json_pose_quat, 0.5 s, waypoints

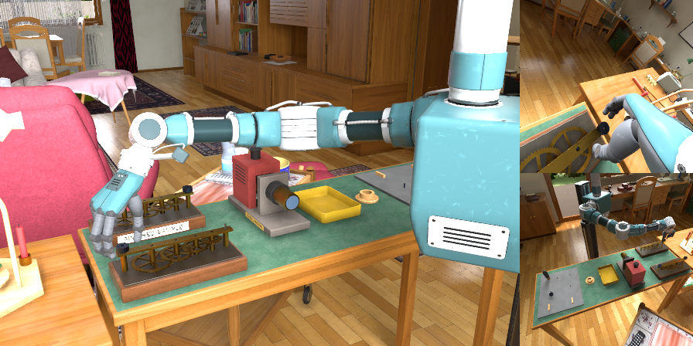R 637 127 94, 0 1 -100, 12 99 1, 57, tips 15 11 124, 23 83 125, 7 83 125, -10 41 66, -21 39 60. Base. Camera 7 810 553, 41 -85 -34, -90 -44 -1
{"arm": {"position": [0.637, 0.127, 0.094], "rotation": [0.002, -0.060, -0.998, -0.004], "gripper": 0.057, "thumb": [0.015, 0.011, 0.124], "index": [0.023, 0.083, 0.125], "middle": [0.007, 0.083, 0.125], "ring": [-0.010, 0.041, 0.066], "little": [-0.021, 0.039, 0.060]}, "base": [0.000, 0.000, 0.000]}

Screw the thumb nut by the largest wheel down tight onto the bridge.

{"arm": {"position": [0.644, 0.145, 0.095], "middle": [0.006, 0.082, 0.125], "little": [-0.021, 0.039, 0.059]}}
